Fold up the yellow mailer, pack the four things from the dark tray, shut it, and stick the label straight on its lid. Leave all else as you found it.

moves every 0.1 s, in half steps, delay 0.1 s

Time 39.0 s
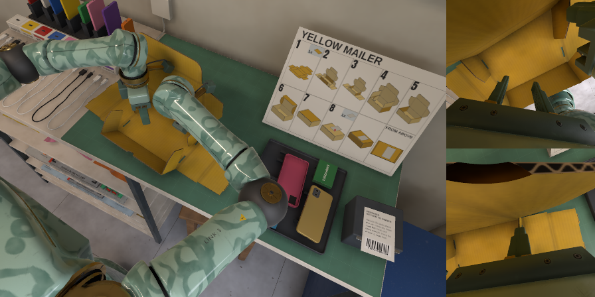C557 R491667376522592532582500443000e525624302 L453660381503600496511496401061e383627390

L451494509503568503513e460496510
L447496509503568503500e452488513
L446496511503566503506e450486512
L451496510501552503500e451488509
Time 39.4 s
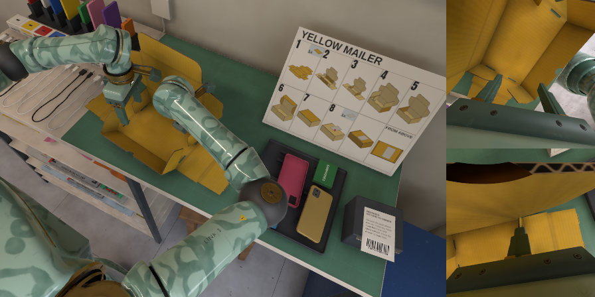C557 R491667376522592532582500443000e525624302 L443659383501600499461500408080e373626393

L455496510502534501500e453486505
L463500507500516500500
L469506507
L478514506499500502500
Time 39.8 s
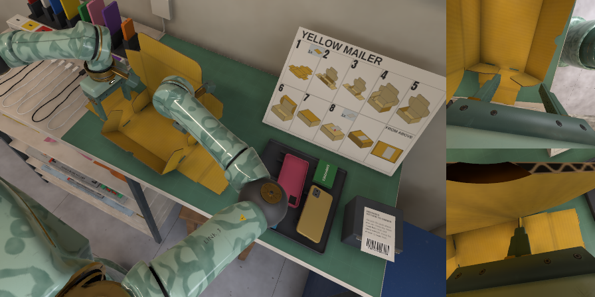C557 R491667376522592532582500443000e525624302 L433658384501600501442501418080e364625394

L485520505499500502500
L490524503
L497526501
L500518500
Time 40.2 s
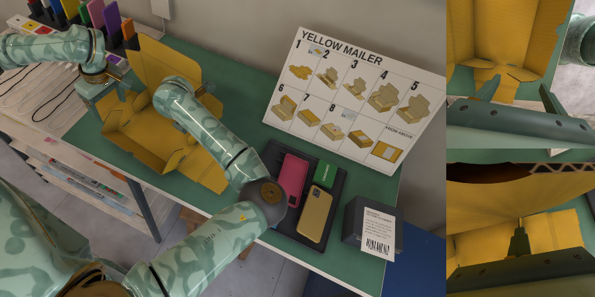C557 R491667376522592532582500443000e525624302 L430662385500600500442501418080e361628393

hold
L501502503
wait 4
L503502503
L504502506
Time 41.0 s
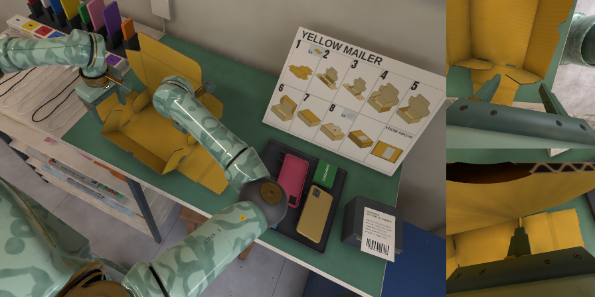C557 R491667376522592532582500443000e525624302 L430663385500600500442500418080e361629393

hold
hold
hold
L512510507
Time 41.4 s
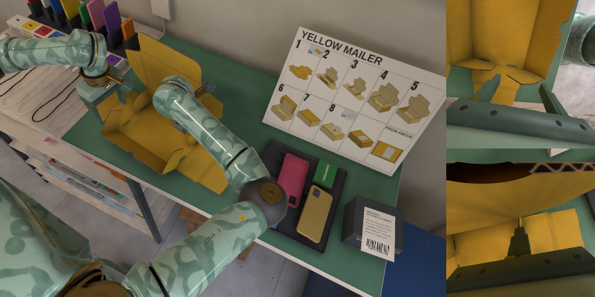C557 R491667376522592532582500443000e525624302 L430663385500600500442500418080e362629393

L522516515500500500497
L525510523500500500507
L524502531502500501504
L528506537503500499500
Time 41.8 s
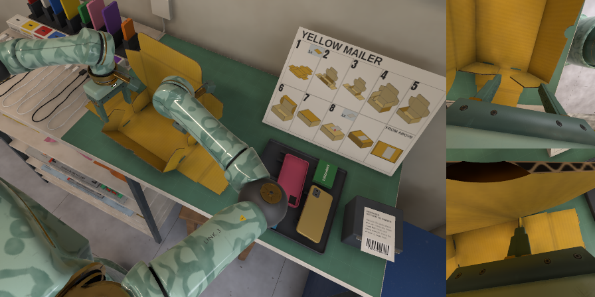C557 R491667376522592532582500443000e525624302 L435664389499600499442499419076e366629393

L532512543
L533520546e531526493
L530528542e530532490
L519530527e516530491
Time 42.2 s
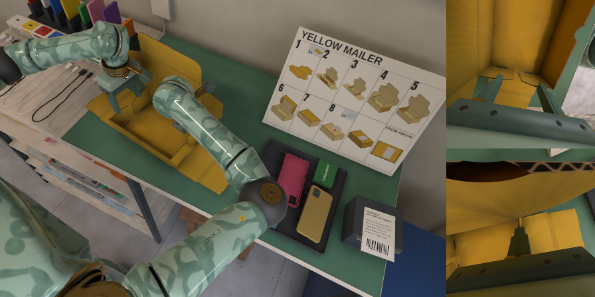C557 R491667376522592532582500443000e525624302 L441666397499600499442499419072e373632392

L507528514
L503526508
hold
hold
R499514502
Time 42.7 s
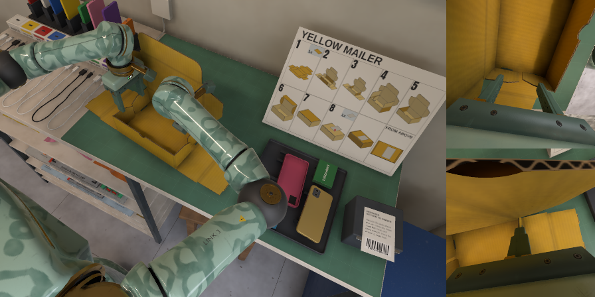C557 R491667376522592533582500443000e525624302 L442667398500600500442500418070e374633391

R499500504
R503482499
R511468489 L502524505500500500507
R530472467493500506500 L499526502
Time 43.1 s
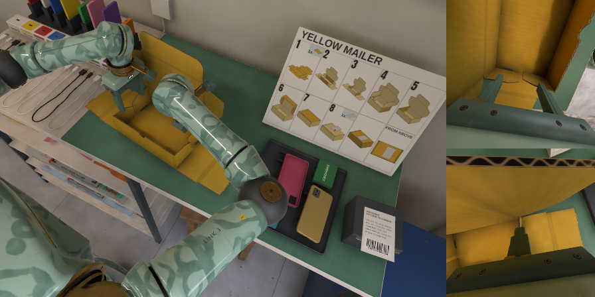C557 R492664375522592531582500443000e526621302 L442666398501600501442501418073e373633391

R549490448485500511500 L498528499497500501506
R564508431480500513500 L497528497
R571516420480500513500
R572520417480500513500
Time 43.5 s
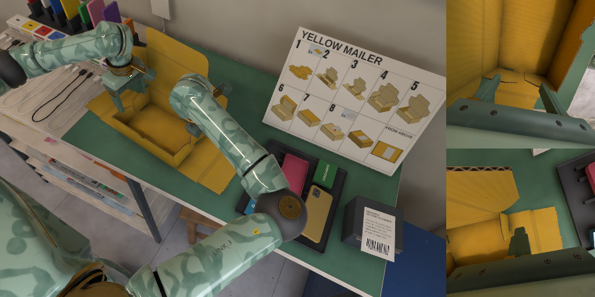C557 R502662363515596522582500443000e535619288 L442666399501600502442502418081e373633392

R571520420480500513500 L497530497
R559528433478500513500
R546538449480500513500
R530554467482500512500
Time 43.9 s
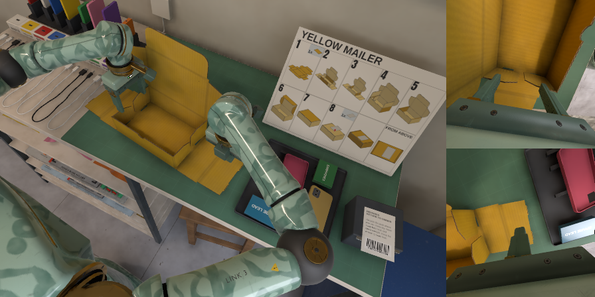C557 R515667347506599508582500443000e540621275 L442666398501600501442502418081e373633391

R519564480486500509500e497536490
R510562491e495538496
R505556498
R502542501
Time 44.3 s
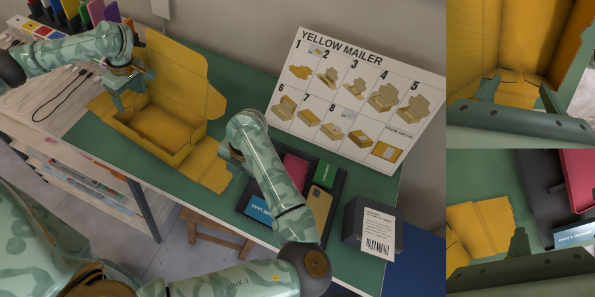C557 R519679343500600501582500443000e539628273 L442666398501600501442501418081e373633391

R499528502
R499514502
hold
R501506503498500499500
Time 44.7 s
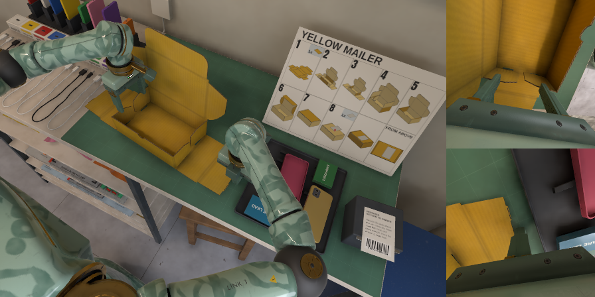C557 R519684343500600501582501443000e539630273 L442666398501600501442501418081e373633391

hold
hold
R499506502500496500500 L497528497
R499504502500492500500
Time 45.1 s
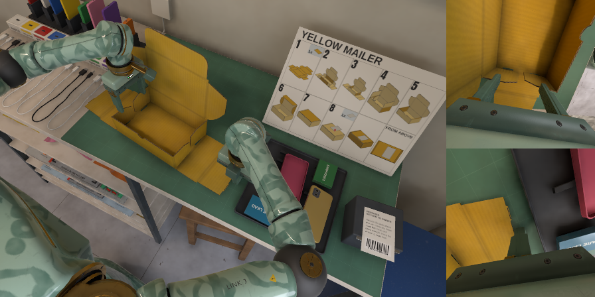C557 R519684343500600500583500444000e539629273 L442666398501600501442501418081e373633391

R493504506 L496526499
R488504508
R487502510500498500500
R493498508503498499500
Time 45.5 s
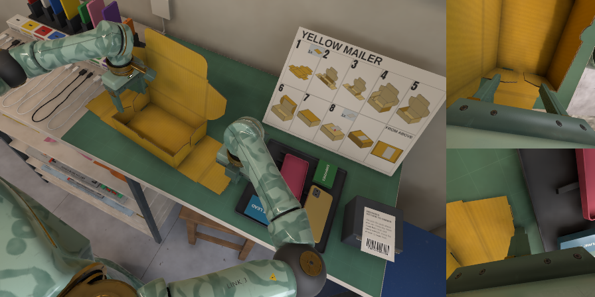C557 R518684343501600500585499447000e539629274 L442666398501600501442501418081e373632391

R493494506511500494500
R493486506522500487500
R491478507531500482500
R487472510533500481500
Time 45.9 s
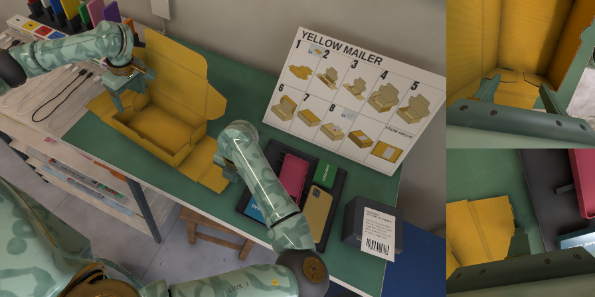C557 R518681344510599513584498446000e540630270 L442666398500600501442501419081e373632391

R481468514522498487500
R474464517
R468464522
R461470528
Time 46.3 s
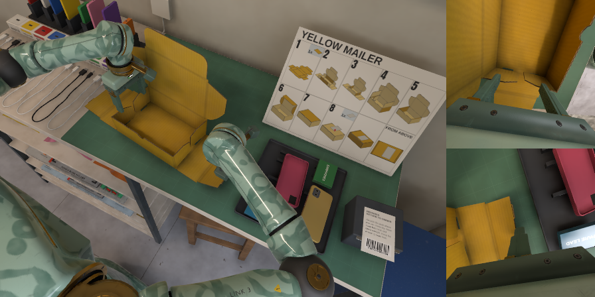C557 R515673346517596523584498446000e540627271 L442666398500600501442501419081e373632391

R455478532495500507500
R452488535491502512500
R458500539501502520500
R474504539514506525500
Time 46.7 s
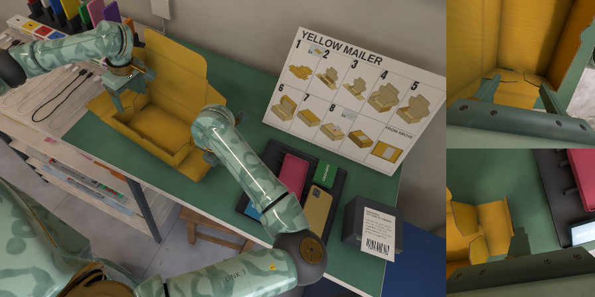C557 R506670353510597520583503445000e538625280 L442666398501600501442501418081e373632391

R490520526526506521500
R503534514530504510514
R515538506532504496509
R520530504532506485514
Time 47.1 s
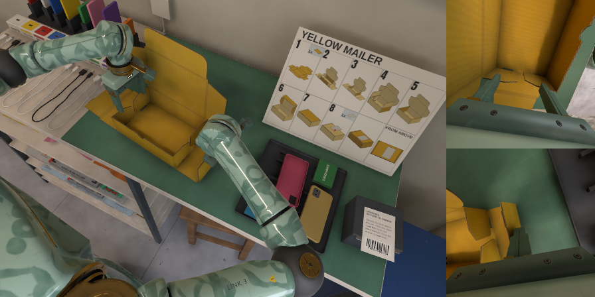C557 R507675356505592539580520444012e539633272 L442666398501600501442501418081e373633391

R517508505534506479500
R510484508532506478507
R500468511520506487500
R490460513509502495507
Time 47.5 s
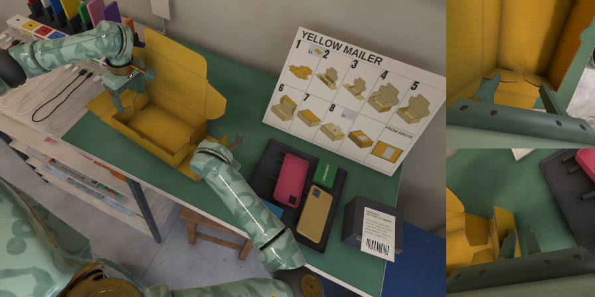C557 R509673357518581556580521444020e539637266 L442666398501600501442501418081e373633391

R479458520
R469460524502500501507
R460468529502500505500
R457476532506500511500
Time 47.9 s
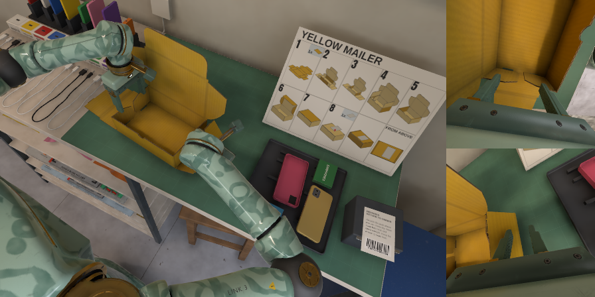C557 R503665361518580558580522445034e538634273 L442666398501600501442501418081e373632391

R456486534511500515500
R457496532514500519500
R457504532510500517500
R458508530506500511500
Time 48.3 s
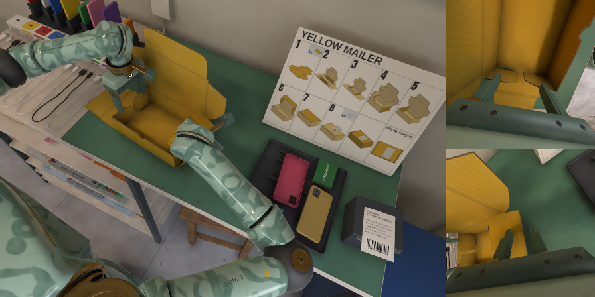C557 R494663367509576564576536447034e535637278 L442666398501600501442501418081e373633391

R464512526499500497500
R473518519489498485500
R484524513482498476500
R493534508478500470500
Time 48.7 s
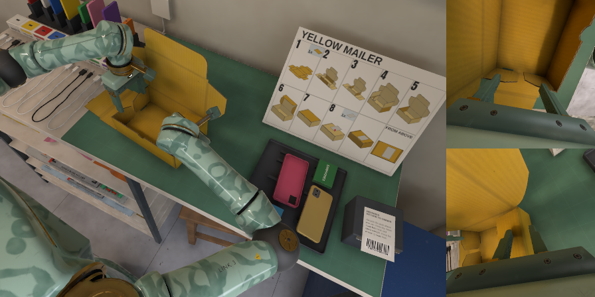C557 R488666372515579560579527445034e531637289 L442666398501600501442501418081e373633391

R496542505477500467500
R499550502478500470492
R504552500483500478500 L498526499
R510540497487500484487
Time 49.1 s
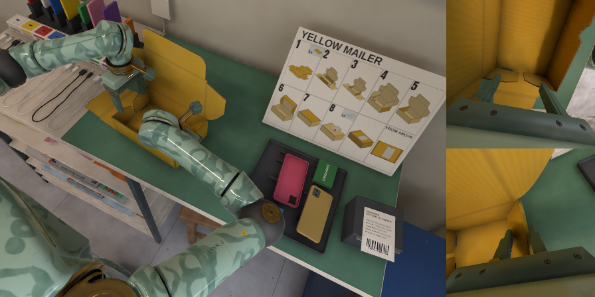C557 R487674372531581549582503443028e525637298 L442666398501600500442501418081e373632391

R511528494488500487500
R514528493489500489493
R517522490490502487495
R516520491490502487500
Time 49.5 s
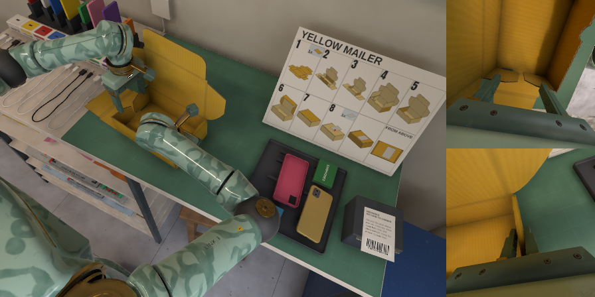C557 R489678371538581545582493444016e523637299 L442666398501600500442501418081e373632391

R515512495493500491500
hold
hold
hold
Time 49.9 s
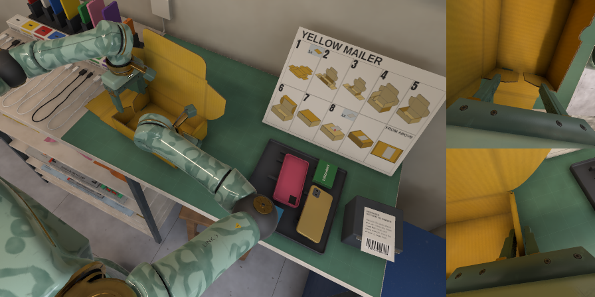C557 R490678370540581543582489444017e523637300 L442666398501600500442501418081e373632391

hold
R510512497
R510514497
R510520497496502499500
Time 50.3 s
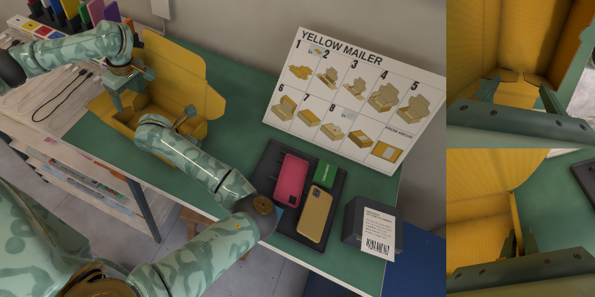C557 R490679370540581543582489444017e523637300 L442666398501600500442501418081e373632391

R510526497
R512530496
R512532496
R512530496
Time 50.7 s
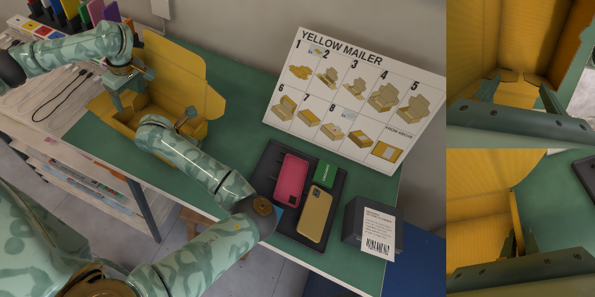C557 R489680370539582542582490444017e523638299 L442666398501600500442501418081e373633391

hold
hold
hold
R510516502504500500500 L501512498
